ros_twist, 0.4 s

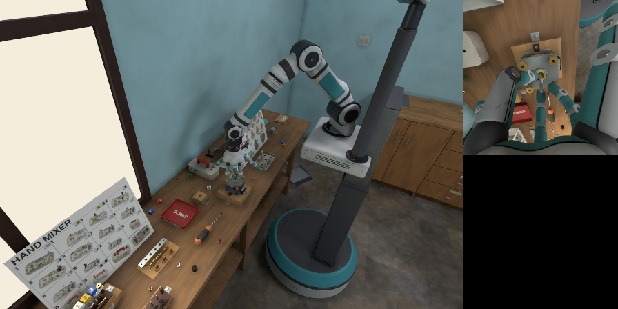R 425 367 149, -4 -3 -100, -46 89 -1, 27, tips 0 -21 147, 113 -37 129, 12 17 146, -13 18 147, -111 -36 131. Base. Camera -26 1172 958, 40 -69 -60, -86 -51 2

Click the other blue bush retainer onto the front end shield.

twist: {linear: {x: -0.002, y: -0.003, z: 0.068}, angular: {x: 0.00, y: 0.00, z: 0.00}}
gripper: {position: 0.035}
thumb: {thumb_x: 0.000, thumb_y: -0.014, thumb_z: 0.000}
index: {index_x: 0.000, index_y: 0.000, index_z: 0.000}
middle: {middle_x: 0.006, middle_y: 0.010, middle_z: 0.000}
ring: {ring_x: -0.008, ring_y: 0.009, ring_z: 0.000}
little: {little_x: 0.000, little_y: 0.000, little_z: 0.000}
cmd_vel: {linear: {x: 0.000, y: 0.000}, angular: {z: 0.000}}
